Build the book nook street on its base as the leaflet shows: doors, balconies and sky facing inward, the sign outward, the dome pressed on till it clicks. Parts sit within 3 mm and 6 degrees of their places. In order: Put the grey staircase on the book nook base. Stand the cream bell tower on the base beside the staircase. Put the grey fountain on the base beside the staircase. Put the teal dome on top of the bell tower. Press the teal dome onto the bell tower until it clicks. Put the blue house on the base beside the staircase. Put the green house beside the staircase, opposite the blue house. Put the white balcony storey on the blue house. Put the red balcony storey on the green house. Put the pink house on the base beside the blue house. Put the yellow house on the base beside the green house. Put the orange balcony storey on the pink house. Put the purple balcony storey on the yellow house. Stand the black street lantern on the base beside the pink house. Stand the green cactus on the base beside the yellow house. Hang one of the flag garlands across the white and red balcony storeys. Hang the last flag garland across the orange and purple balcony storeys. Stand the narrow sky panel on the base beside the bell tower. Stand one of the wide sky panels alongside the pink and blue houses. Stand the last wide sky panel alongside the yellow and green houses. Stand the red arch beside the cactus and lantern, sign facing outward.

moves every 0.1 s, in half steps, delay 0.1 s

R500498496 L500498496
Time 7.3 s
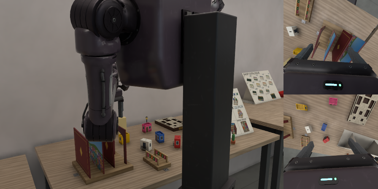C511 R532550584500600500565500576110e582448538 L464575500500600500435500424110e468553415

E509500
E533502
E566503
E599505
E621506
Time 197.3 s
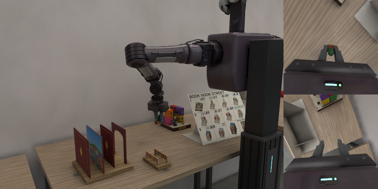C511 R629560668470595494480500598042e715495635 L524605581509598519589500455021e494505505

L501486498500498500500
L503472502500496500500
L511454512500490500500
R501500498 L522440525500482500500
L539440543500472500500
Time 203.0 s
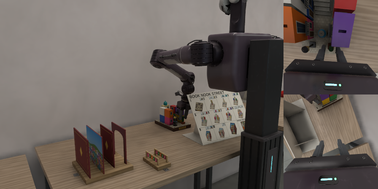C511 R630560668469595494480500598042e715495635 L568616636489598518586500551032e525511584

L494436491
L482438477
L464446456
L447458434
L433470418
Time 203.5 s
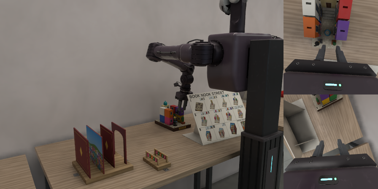C511 R630560668469595494480500598042e715495635 L564600631489598518586500551032e517502578

L426480411
L423490407e435484403
L423496407500500500500e442488393
L423498407e450498384
L423502407e459504373
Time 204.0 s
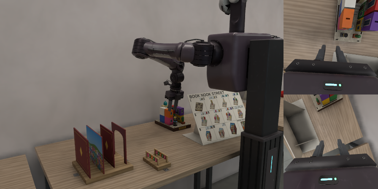C511 R629560668469595494480500598042e715495635 L542595605489598518586500551032e496498546

L425506408e471508364
L431510417e485514373
L445514433e496520394
L462516451e502514428
L478518472
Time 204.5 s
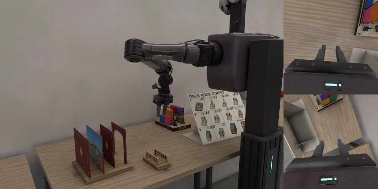C511 R629559667469595494480500598042e715495635 L525597585489598518586500551032e492501517

L489512488
L496504495
hold
hold
hold
R501488498e496484502 L501488498e500488504
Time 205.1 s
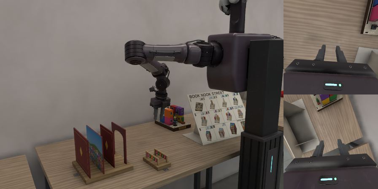C511 R629560668469595494480500598042e715496635 L522600581489598518586500551032e493502512

R501472498e496470502 L501472498e499474502
R499456497e495460504 L501458498e500464500
R500450496e495456504 L500450496e500458500
R502454497e496456502 L499454497e501458503
R501462498e496460502 L501462498e500462504
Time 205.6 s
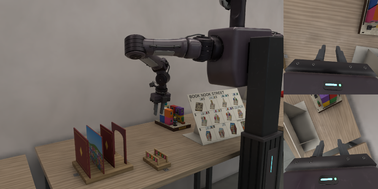C511 R629551668469595494480500598042e715488635 L522591581489598518586500551032e493495511

R501466498e495464504 L501466498e500466504
R500472500e497462505 L501474498e497464508
Re498476503 Le499478509
L499498497
hold
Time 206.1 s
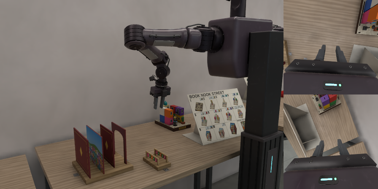C511 R629543668469595494480500598042e715479635 L522584581489598518586500551032e493486512

hold
L501498498
R500498496 L500500496
L499504483
L494510464498500499500
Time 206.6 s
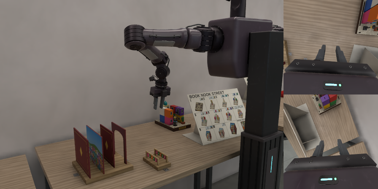C511 R629544668469595494480500598042e715479635 L522584581489598518586500551032e493486511

L488522436497500498500e515524427
L481532410495498497500
L477540389493498496500
L477542382492500495500
L476544379492500495500
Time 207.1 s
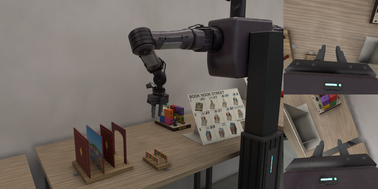C511 R629543667469595494480500598042e715479635 L517593556493599512586500552032e504492482

L476544379490498494500
L475544381490498494500
L478544385490500494500
L478544387492500495500e535472470
L480544396493498496500e519472484
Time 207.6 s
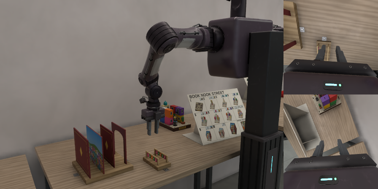C511 R629544667469595494480500598042e714479635 L511604527498600504585500553032e518490466

L484538417495500497500
L488532443497500498500
L496528469e481494516
L499522490499500502500
L501512498
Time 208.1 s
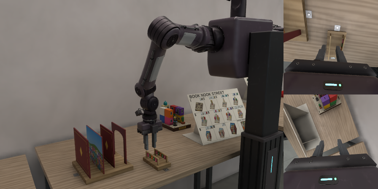C511 R629543667470595494480500598042e714479635 L507614510501600500585499553032e519485464

hold
hold
hold
hold
hold
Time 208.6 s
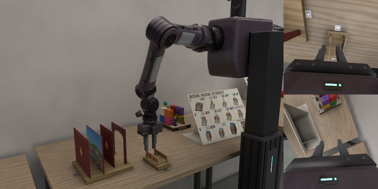C511 R629543667469595494480500598042e714479635 L507615510500600500585500553032e518485466

L503500502
hold
hold
L501500498
L497506498
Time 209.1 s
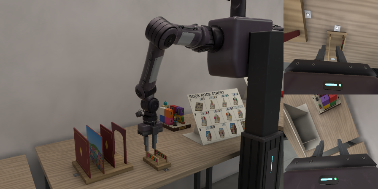C511 R629544667470595494480500598042e714479635 L508615511500600500585500553032e517485466

L493516500500500500492e481502519
L494526499e469504530
L497534501e465508537
L500530500e470510533
L503520499e482508522
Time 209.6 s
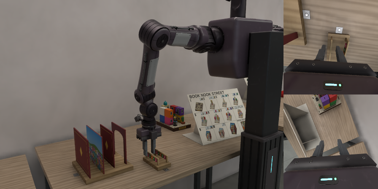C511 R629543668470595494480500598042e714479635 L506622511500600500585500553030e511487472

L503510499
L503502499
hold
L501498498500500500476
hold
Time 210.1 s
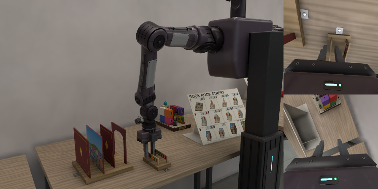C511 R629543667469595494480500598042e714480635 L506624511500600500585500553017e509488475

hold
hold
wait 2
L503488499
L503474499
L503452499500498500500
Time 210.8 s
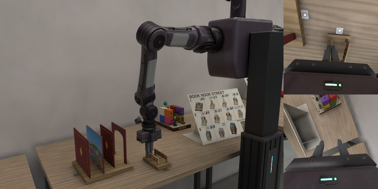C511 R629543667470595494480500598042e714480635 L506623511500600500585500553003e509487474

L503430502500494500500
L507410516500486500500
L510398532500480500500e548478461
L514404556500476500500e529498476
L519418575500472500500
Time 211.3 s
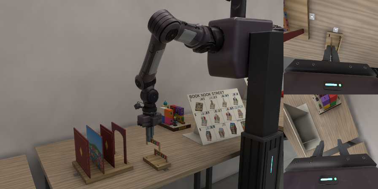C511 R629543667469595494480500598042e714479635 L507603515500600500580500561003e521479464

L524440590498470499500
R500498500 L525460603498468499500
L528478610498466499500
L531490609501466498500
L531496609500464500500
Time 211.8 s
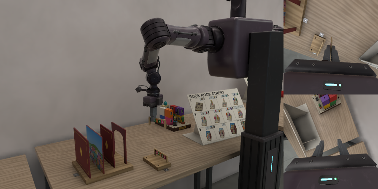C511 R629543668470595494480500598042e714479635 L514588540500600500559500581003e510487474

L529498608500462500500
L529498608500462500500
L530498606502462501500e464526626
L530498606502462501500e476516629
L529498608500462500500e487506631
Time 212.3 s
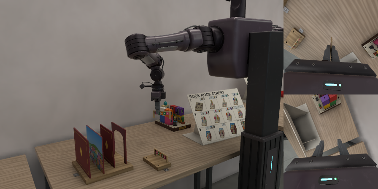C511 R629544668470595494480500598042e715480635 L522588573500600500524500597003e493497513

L530498606501462498500e498486631
L530498606502462501500e507476625
L528498607502462501500e519484618
L529498608500464500500e530482615
L529498608500466500500e541488613
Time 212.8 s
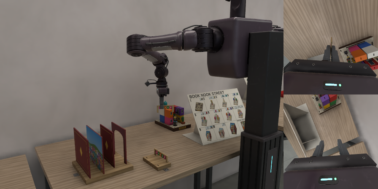C511 R629544668470595494480500598042e715480635 L529588600500600500492500600003e495494541

L528498610502468501500
L528498610503470499500
L529498608501470498500e564498594
L529498608500474500500e578490594
L526498601502478501500e583490587
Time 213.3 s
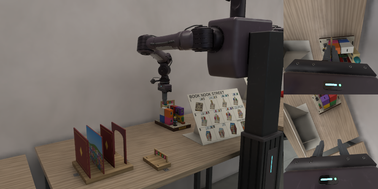C511 R629544668469595494480500598042e715480635 L537588631501600499462501592003e508493569

L522500582502484501500e578494568
L514504561502490501500e566504548
L506508532
L500516507
L499512497
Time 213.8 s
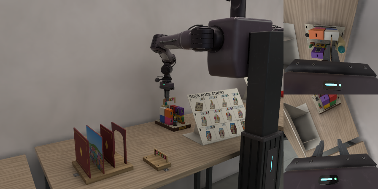C511 R630544668469595494480500598042e715479635 L543589652500600499450500586003e526492585

hold
hold
L500498496500498500500
hold
hold
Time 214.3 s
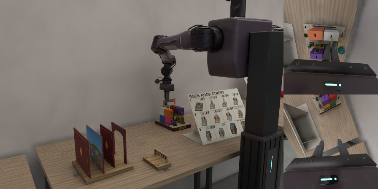C511 R629544668469595494480500598042e715479635 L543591652500600500449500586003e527493585

L498498496
hold
L498502496
L497508493
L497512493
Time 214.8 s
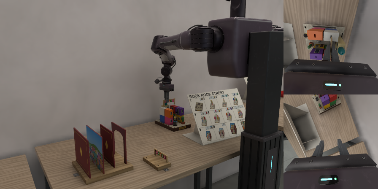C511 R629544668469595494480500598042e715479635 L542591652500600500449500586003e527493585

L499514494
L500516496
L500516496
L499512497
L499504497
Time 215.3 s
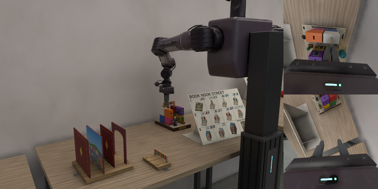C511 R630544668469595494480500598042e715479635 L542596652500600500449500586003e527496585

hold
hold
L499500497501500498511
hold
hold
hold
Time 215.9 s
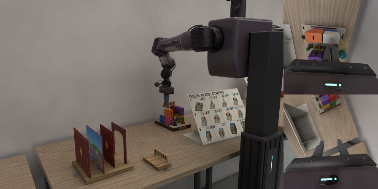C511 R630544668469595494480500598042e715479635 L542596652500600500449500586003e527496585

L500498496
L500486496
L499474494500500500518
L498462492
L498454485
